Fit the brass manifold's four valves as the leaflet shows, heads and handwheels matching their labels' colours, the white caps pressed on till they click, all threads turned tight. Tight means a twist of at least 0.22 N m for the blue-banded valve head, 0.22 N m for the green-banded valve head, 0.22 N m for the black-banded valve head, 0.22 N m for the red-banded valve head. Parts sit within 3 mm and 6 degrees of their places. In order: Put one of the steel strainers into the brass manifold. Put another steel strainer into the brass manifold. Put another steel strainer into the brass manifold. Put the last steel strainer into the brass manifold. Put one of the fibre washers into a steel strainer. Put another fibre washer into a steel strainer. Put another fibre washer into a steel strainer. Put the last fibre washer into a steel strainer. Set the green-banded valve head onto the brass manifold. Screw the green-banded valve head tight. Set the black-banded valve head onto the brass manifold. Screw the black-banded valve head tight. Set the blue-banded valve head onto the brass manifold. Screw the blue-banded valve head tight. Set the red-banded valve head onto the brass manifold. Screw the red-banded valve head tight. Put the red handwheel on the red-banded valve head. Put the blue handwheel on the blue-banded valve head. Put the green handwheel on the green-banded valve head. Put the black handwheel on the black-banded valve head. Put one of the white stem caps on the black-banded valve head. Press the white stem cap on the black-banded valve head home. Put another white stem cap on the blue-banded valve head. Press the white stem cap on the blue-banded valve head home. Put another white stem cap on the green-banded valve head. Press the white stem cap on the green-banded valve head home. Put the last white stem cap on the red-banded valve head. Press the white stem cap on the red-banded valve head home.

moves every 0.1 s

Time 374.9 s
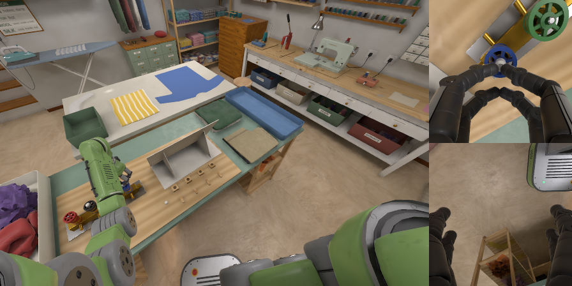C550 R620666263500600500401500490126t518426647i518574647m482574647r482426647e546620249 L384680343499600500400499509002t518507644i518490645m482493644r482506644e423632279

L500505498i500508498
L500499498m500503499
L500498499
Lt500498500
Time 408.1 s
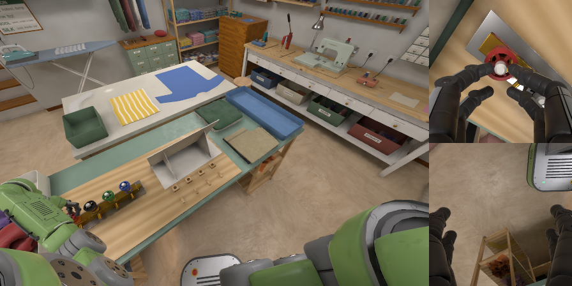C550 R621666263500600500401500490126t518426647i518574647m482574647r482426647e547620249 L343681299500600500522500598018t518517646i518483646m482483646r482517647e409627261

L501499499
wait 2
Lt500498500i500502500m500501500r500498500
Lt500496500i500505500m500504500r500495500
Lt500496500
Lt501500500i500501500m500501500r500499500
Lt500497498i500505497m500504498r500496498
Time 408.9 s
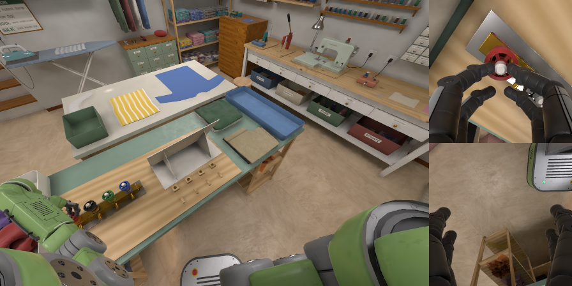C550 R621666263500600500401500490126t518426647i518574647m482574647r482426647e547620249 L343681299500600500522500598014t519515647i518485647m482486646r482513647e409627261

Lt500493497i500511495m500508496r500492496
Lt500491496i500513494m500511495r500489495
Lt500492497i500512495m500508497
Lt500492497i500513495
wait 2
L501498499
L501497499
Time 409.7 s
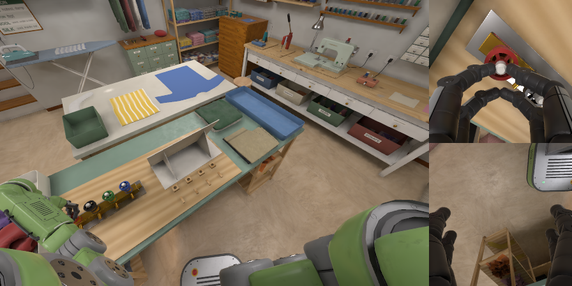C550 R621666263500600500401500490126t518426647i518574647m482574647r482426647e547620249 L343681299500600500522500598011t518514646i518487646m482493643r482506643e409627261

hold
L501497499
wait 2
L501489499t500493498i500510497m500503499r500496499e501500500
L502482496t500497499i500504499m500501500r500499500e501499499
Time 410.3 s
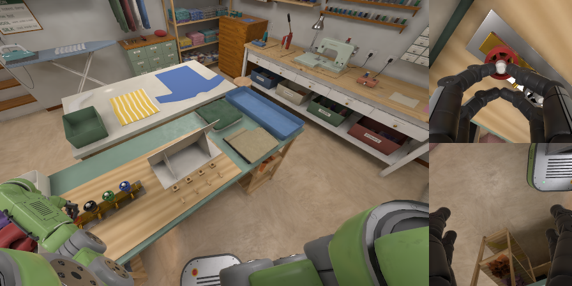C550 R621666263500600500401500490126t518426647i518574647m482574647r482426647e547620248 L343679299500600500522500598009t518513646i518488646m482493643r482506643e409626261

L506482486500498501500t500502500i500498500m500499500r500501500e505501493
L509489474500496500500t500510501i500489502m500492501r500509501
L511496463500495500500t500514501i500484502m500485502r500516502
L513503457499495499500t500517501i500482501m500480503r500521503
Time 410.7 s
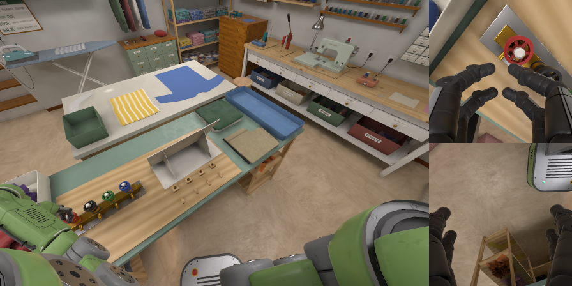C550 R621666263500600500401500490126t518426647i518574647m482574647r482426647e547620248 L346675289499600501517500599020t518519646i518483646m482486644r482514644e414629255

L514506455499494499500t500518501i500481501m500478502r500522502
L513507458500494500500t500518500i500481500m500479501r500521501
L511507467500496500500t500518500i500481500m500479500r500520500
L508505477t500512500i500486500m500485500r500515500
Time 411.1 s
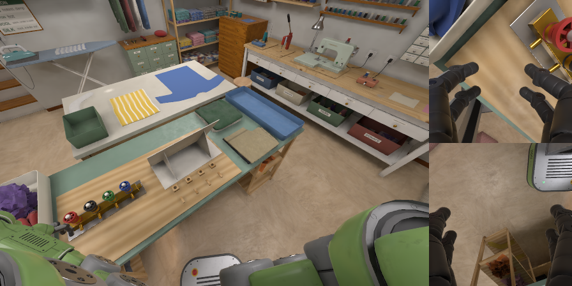C550 R620666263500600500401500490126t518426647i518574647m482574647r482426647e547620249 L351677272499600501510499600065t518542647i518460647m482461647r482539647e422632247

L504502488
L501501496
hold
hold
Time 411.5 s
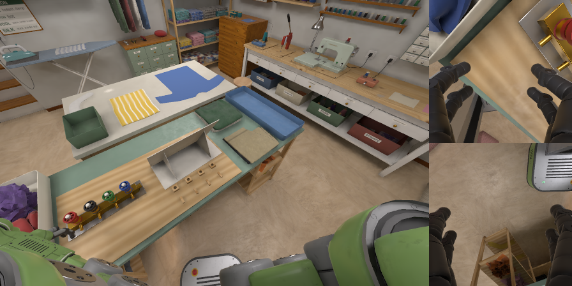C550 R620666263500600500401500490126t518426647i518574647m482574647r482426647e547620249 L352678269500600501510500600079t518548647i518452647m482452646r482548647e424633246

hold
hold
L501499499
hold
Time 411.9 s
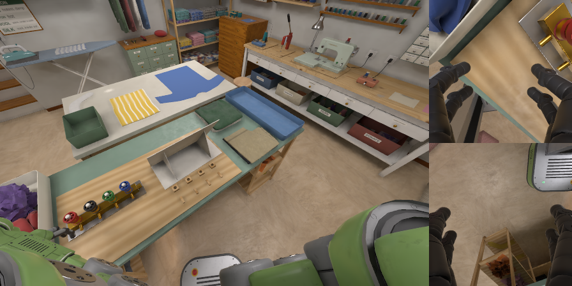C550 R620666263500600500401500490126t518426647i518574647m482574647r482426647e547620249 L352678269500600500510500600079t518548647i518452647m482452646r482548647e424633246

hold
hold
hold
hold
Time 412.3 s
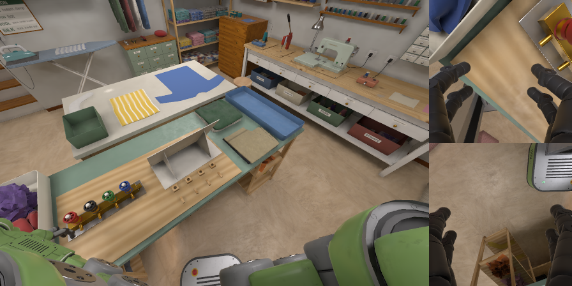C550 R621666263500600500401500490126t518426647i518574647m482574647r482426647e547620249 L352678269500600500510500600079t518548647i518452647m482452646r482548647e424633246

done
